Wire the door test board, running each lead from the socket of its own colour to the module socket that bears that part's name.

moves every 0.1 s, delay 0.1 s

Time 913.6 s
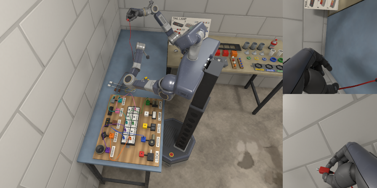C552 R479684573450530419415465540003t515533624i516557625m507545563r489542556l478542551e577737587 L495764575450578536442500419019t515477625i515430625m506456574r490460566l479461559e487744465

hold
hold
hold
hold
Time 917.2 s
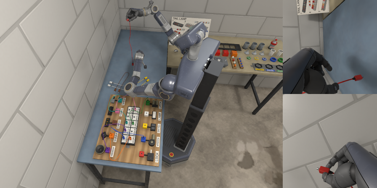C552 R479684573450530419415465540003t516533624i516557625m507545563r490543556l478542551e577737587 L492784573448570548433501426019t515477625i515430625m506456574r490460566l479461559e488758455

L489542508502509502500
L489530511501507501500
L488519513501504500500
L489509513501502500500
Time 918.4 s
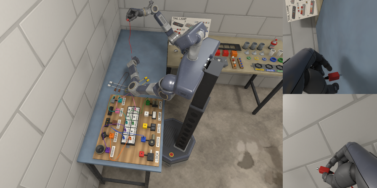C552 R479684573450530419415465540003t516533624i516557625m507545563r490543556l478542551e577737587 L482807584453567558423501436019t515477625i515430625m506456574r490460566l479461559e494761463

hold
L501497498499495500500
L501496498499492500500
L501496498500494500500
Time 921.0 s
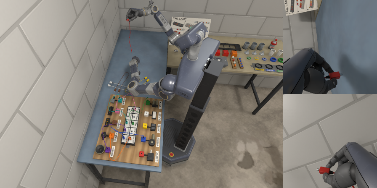C552 R479684573450530419415465540003t515533624i516557625m507545563r490543556l478542551e577737587 L482806583448567553428500430002t515466624i516442625m506456572r490460565l479461558e493760463

Li502513495m500500497r500500497l501499498
Lt502486496m500500497r500500497l501499498
Lm500500497r500500497l500500498
Lm500500497r500500497l500500498
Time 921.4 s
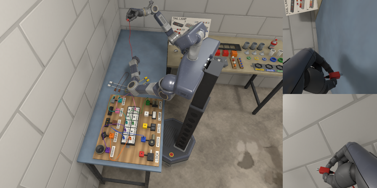C552 R479684573450530419415465540003t515533624i516557625m507545563r490543556l478542551e577737587 L482806583448567553428500430002t515465624i516442625m506456569r490460561l479460555e493760463

R501502497503500499500 L503496495
R502507496507500499500 L507491489m500500497r500499497l500499498e492496490
R505514494513500499500 L512483479
R507523492521501499500 L518473468500501500500m500500497l500499498
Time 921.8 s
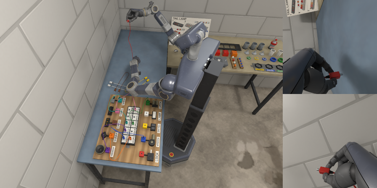C552 R480687573450536421415463537003t515533624i516557625m507545563r490543556l478542551e577737587 L484803581448567553428500430002t515465624i516442625m506456566r490460558l479459553e491759461

R507529490526501499500 L523467461
R508532489529500498500 L525464458500501500500m500499498r499499499l500499499
R508533489530500498500e515500504 L525464457500501500500
R508534489530501498500 L525464457500501500500
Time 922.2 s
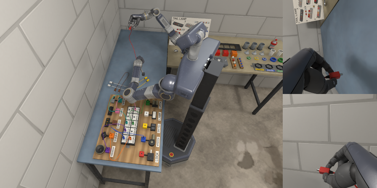C552 R483701570451565442414453520003t515533624i516557625m507545563r490543556l478542551e582739588 L494789564449567554427500431002t515465624i516442625m506455563r490459557l478458551e486760446

R509535489530500498500 L525464458499502500500r500498499
R510535489529498498500t503513496 L525463458
R511536489529496499500 L524464458
R513538490529494499500e515508500 L523466460500501500500e493490483
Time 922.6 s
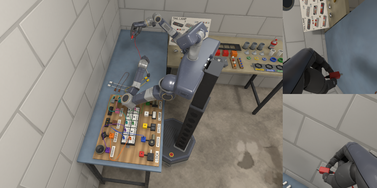C552 R487718567453585477413451497003t516533624i516557625m507545563r490543556l478542551e589740589 L505773546450567555426500433002t515465624i516442625m506455563r490457556l478458551e483760434

R514538490529493498500e517507500 L520471467
R514538490529493498500e515508499 L514480476499501500500
R514539491528492498500e515510498 L508488486
R515540494526490497500e516511497
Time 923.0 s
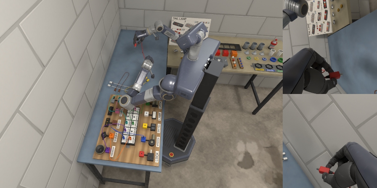C552 R493736565455589512414461467003t516533624i516557625m507545563r490543556l478542551e596744589 L512762533451567556425500434002t515465624i516442625m506455563r490457556l478458551e481757428

R515540498523486495500e517511496 L501499499t503486496
R516540501520482493500e517510496
R517540504518479492500e516508496
R517540506517477491500e514506497
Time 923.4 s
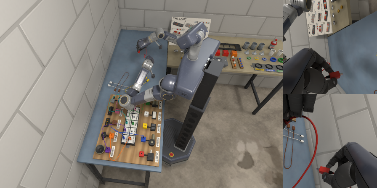C552 R500754565457584531423484438003t516533624i516557625m507545563r490543556l478542551e604749587 L513761533451567556425500434002t516465625i516442625m506455563r490457556l478458551e481756428

R516539506516477491500e510505497
R515537506515478492500e508503498
R513531505513482493500e506500499
R510521503509487495500t500513496i502486495
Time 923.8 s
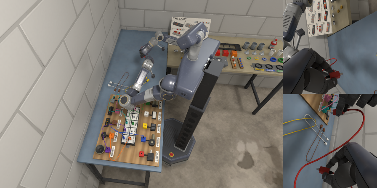C552 R506771569456582537448510415003t516533624i516557625m507545563r490543556l478542551e610752586 L513761533451567556425500434002t516465625i516442625m506455563r490457556l478458551e480756428

R506512501505493497500
R502504500502498498500
R501500499501500499500
hold
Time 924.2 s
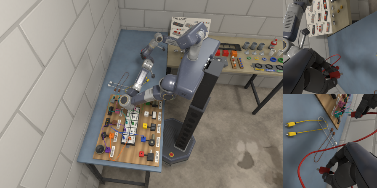C552 R508776570456581538457517412003t515533624i516557625m507545563r490543556l478542551e611752586 L513761533451567556425500434002t516465625i516442625m506455563r490457556l478458551e481756428

hold
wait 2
R501498500
hold
hold
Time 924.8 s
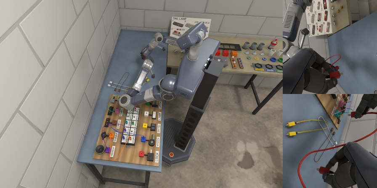C552 R509776570456581538456518412003t515533624i516557626m507545563r490543556l478542551e611752586 L513761533451567556425500434002t516465625i516442625m506455563r490457556l478458551e481756428

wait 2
B500500502
B500502508
B500504518
B501505527
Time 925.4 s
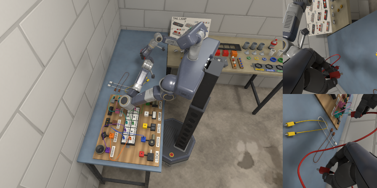C552 R507776568455581537458518411003t515533624i516557626m507545563r490543556l478542551e610752586 L512761531450567555426500433002t516465625i516442625m506455563r490457556l478458551e481756427

B501507536
B501509544
B501510552
B501511558
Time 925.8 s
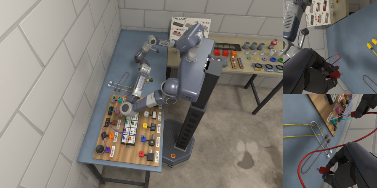C552 R495776557452581533467518407003t515533624i516557626m507545563r490543556l478542551e595752584 L503761520445567549433500426002t516465625i516442625m506455563r490457556l478458551e483756413

Lt502486495i501512496 B500512564
B500513569
R501499498 B501514573
B501515576
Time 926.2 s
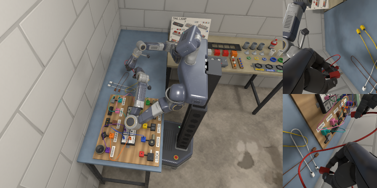C552 R475776532446581523486518403003t515533624i516557626m507545563r490543556l478542551e568752578 L491761497436567538449500414002t516465624i516441625m506455563r490457556l478458551e492756388

B501515579
B501515580
B501515579
B500515577
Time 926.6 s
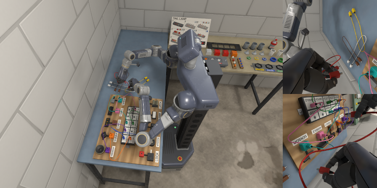C552 R457776491442581507513518402003t515533624i516557626m507545563r490543556l478542551e537752563 L481761462428567519474500403002t516465624i516441626m506455563r490457556l478458551e509756361

B500515575
B501514571
B501513567
B501512562
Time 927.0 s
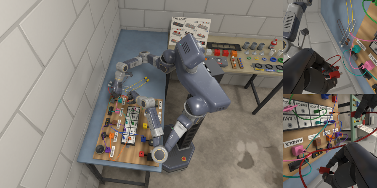C552 R451776454442581494535518408003t515533624i516557626m507545563r490543556l478542551e512752542 L481761431426567502497500400002t516465624i516441626m506455563r490457556l478458551e532756339

B501511555
B501509548
B500507540
B500506532
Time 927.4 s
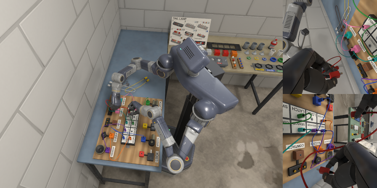C552 R451776427444581485549518415003t515533624i516557626m507545563r490543556l478542551e496752523 L485761409426567490513500401002t516465624i516441626m506455563r490457556l478458551e552756326

B501505523
B501503514
hold
Lt500487495i502514495
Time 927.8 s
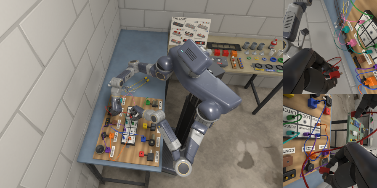C552 R453776416445581481554518418003t515533624i516557626m507545563r490543556l478542551e491752514 L487761401427567486519500402002t516465624i516441626m506455563r490457556l478458551e561756322

hold
L502499501
hold
hold
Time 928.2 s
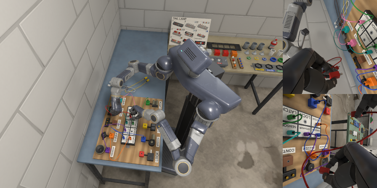C552 R453776417445581481554518418003t515533624i516557626m507545563r490543556l478542551e491752514 L487761402427567485519500402002t515465624i516441625m506455563r490457556l478458551e561756322

hold
hold
L501501500
L501508500
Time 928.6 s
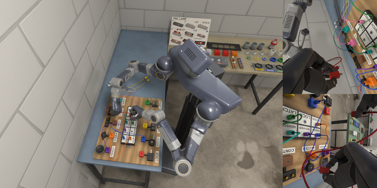C552 R453776417445581481554518418003t515533624i516557626m507545563r490543556l478542551e491752514 L487761402427567485519500402002t515465624i516441625m506455563r490457556l478458551e561756322

L501518500501500500500
L501532499503500501500
L500544498503500501500
L500548499503500501500
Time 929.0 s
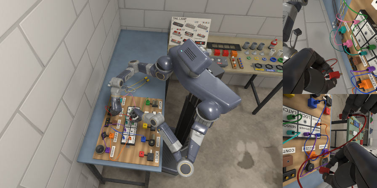C552 R453776417445581481554518418003t515533624i516557626m507545563r490543556l478542551e491752514 L487772402427567487519502402002t515465624i516441625m506455563r490457556l478458551e567762323

L501547500503500501500
L501542500
L501537500
L501532500
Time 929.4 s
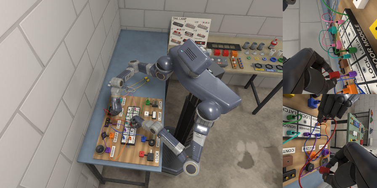C552 R453776417445581481554518418003t515533624i516557626m507545563r490543556l478542551e491752514 L487792402426566489519506402002t515465624i516441625m506455563r490457556l478458551e579774327

L501528500
L501521500
L502513499
L502506499
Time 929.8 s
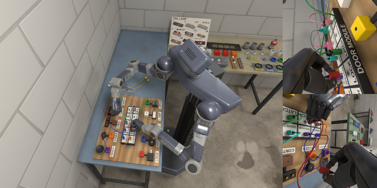C552 R453776417445581481554518418003t515533624i516557626m507545563r490543556l478542551e491752514 L486804402426566489519505402002t515465624i516441625m506455563r490457556l478458551e584777329

hold
hold
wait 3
L500499500
hold
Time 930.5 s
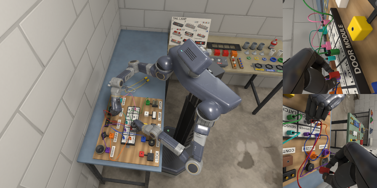C552 R453776417445581481554518418003t515533624i516557626m507545563r490543556l478542551e491752514 L487805402426567489519505402002t515465624i516441625m506455563r490457556l478458551e584777329

L501500500
hold
hold
L502501500
L503503500
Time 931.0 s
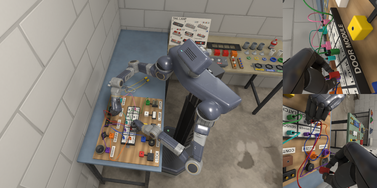C552 R453776417445581481554518418003t515533624i516557626m507545563r490543556l478542551e491752514 L486805402426567489519505402002t515465624i516441625m506455563r490457556l478458551e584777329

L502504500
L501503500
L501503500
L502503500
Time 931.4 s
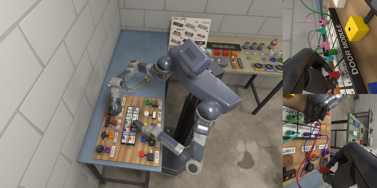C552 R453776417445581481554518418003t515533624i516557626m507545563r490543556l478542551e491752514 L487807402426567489519505402002t515465624i516441625m506455563r490457556l478458551e585778330

L502504500
L501504500
L501503500t503488496
hold
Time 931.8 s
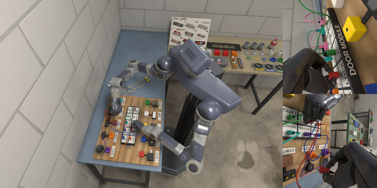C552 R453776417445581481554518418003t515533624i516557626m507545563r490543556l478542551e491752514 L487808402426566489519506402002t514464624i516441625m506455563r490457556l478458551e585778330

hold
L502504497t504485495i503517494
L502506496t505477491i505524489
L502507495t505476490i505526488
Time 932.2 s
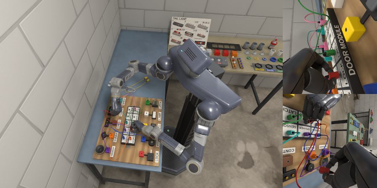C552 R453776417445581481554518418003t515533624i516557626m507545563r490543556l478542551e491752514 L487808402426566489519506402001t514464624i516441625m506455563r490457556l478458551e586778330

L502508494
L502510494
L502510494
hold
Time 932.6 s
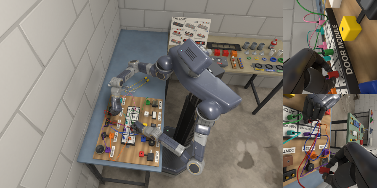C552 R453776417445581481554518418003t515533624i516557626m507545563r490543556l478542551e491752514 L487809401425566490519507402000t514463623i516440626m506455563r490457556l478458551e586777329

hold
Lt505479492
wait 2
L501504497
L501500499
L501499500
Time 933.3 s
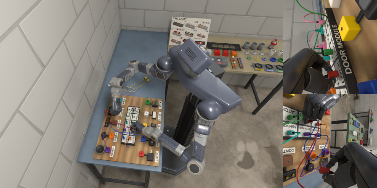C552 R453776417445581481554518418003t515533624i516557626m507545563r490543556l478542551e491752514 L487810401425566490519507402000t514462623i515439626m506455563r490457556l478458551e586777329

L501498501
hold
hold
Lt503483494i504521492
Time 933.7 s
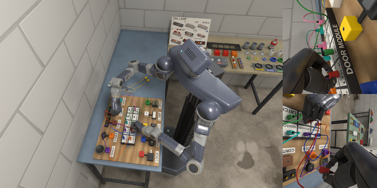C552 R453776417445581481554518418003t515533624i516557626m507545563r490543556l478542551e491752514 L487809401426567489519506402001t516463624i516440626m506455563r490457556l478458551e586778329

Lt501494498i501507498
L502499500t500501500i499499500
Lt499502500i498498500
Lt500503500i499497500
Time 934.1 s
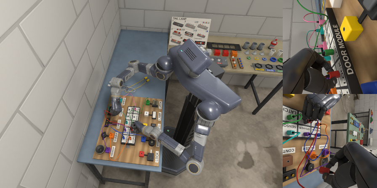C552 R453776417445581481554518418003t515533624i516557626m507545563r490543556l478542551e491752514 L487809401426567489519505402002t516464624i517439626m506455563r490457556l478458551e586778330

L501499500t500504500i499497500
Lt500507500i499495499m500502503r500502504l500502504
Li499497499m500501504r500501504l500501503
Lm500501507r500502507l501502506
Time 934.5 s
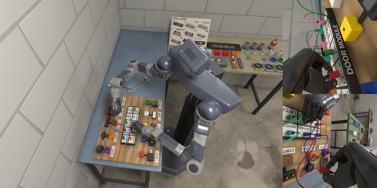C552 R453776417445581481554518418003t515533624i516557626m507545563r490543556l478542551e491752514 L487809401426567489519505402008t515469624i515435626m506455563r490458556l478458551e586778330

Lm500500504l500500503
Lr500500504l500500503
Lm500500502r500500502l500500502
Lr500500502
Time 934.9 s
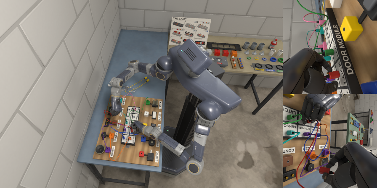C552 R453776417445581481554518418003t515533624i516557626m507545563r490543556l478542551e491752514 L487809401426567489519505402013t515472624i515433625m506456569r490459563l478460557e586778330

Lm500500502
Lm500500502r500500502l501500501
L502499500m500500502
L507497501m500500502
L513494502m500500502l500501501
L520485503m500500502
